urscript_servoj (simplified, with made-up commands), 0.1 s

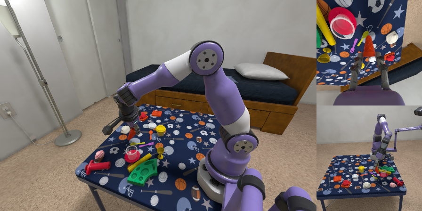R joints -23 25 100 34 46 -83, 359 32 586, 20 -34 -92, 96 -14 26, 32. Camera 49 323 925, 47 -74 -47, -84 -54 0
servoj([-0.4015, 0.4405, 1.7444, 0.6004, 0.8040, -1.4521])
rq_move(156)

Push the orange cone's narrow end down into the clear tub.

servoj([-0.5142, 0.4781, 1.7120, 0.7756, 0.8119, -1.6002])
rq_move(168)
